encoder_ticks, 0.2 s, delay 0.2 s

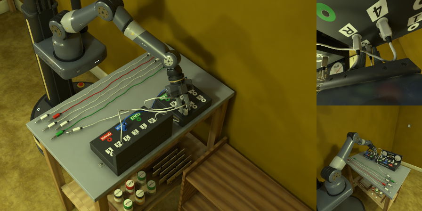R joints -15 58 51 -28 40 46, 775 120 875, 59 -16 -79, 25 97 0, 23. Torso joints 421. Base. Camera 1470 -729 2144, -47 46 -75, 68 73 2
1880,2712,2630,1728,2500,2577,23,421,0,0,2048

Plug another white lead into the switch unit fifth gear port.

1872,2655,2682,1732,2508,2581,27,421,0,0,2048
